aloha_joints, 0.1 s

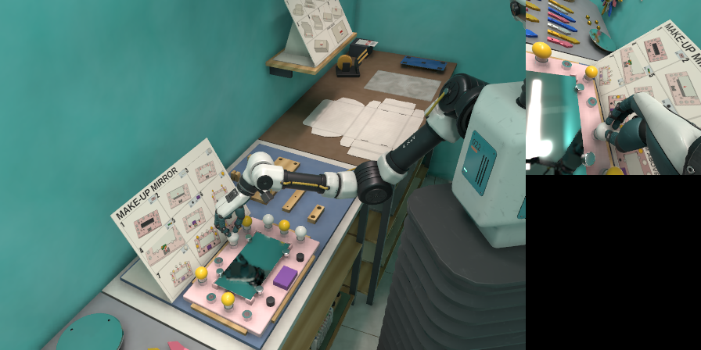R joints 25 14 79 23 -68 -16, 572 -309 104, 0 0 -100, 98 22 0, 7, tips 15 37 124, 24 59 125, 6 58 125, -10 40 66, -22 39 59. Torso joints 455. Base. Camera 574 660 1024, -8 -80 -60, -99 13 -3
[0.431, 0.242, 1.371, 0.397, -1.179, -0.286, 0.07, 0.015, 0.037, 0.124, 0.024, 0.059, 0.125, 0.006, 0.058, 0.125, -0.010, 0.040, 0.066, -0.022, 0.039, 0.059, 0.455, 0.000, 0.000, 0.000]

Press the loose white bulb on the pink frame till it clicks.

[0.423, 0.237, 1.346, 0.397, -1.152, -0.296, 0.12, 0.015, 0.032, 0.125, 0.024, 0.059, 0.126, 0.006, 0.059, 0.125, -0.010, 0.041, 0.066, -0.021, 0.039, 0.059, 0.454, 0.000, 0.000, 0.000]
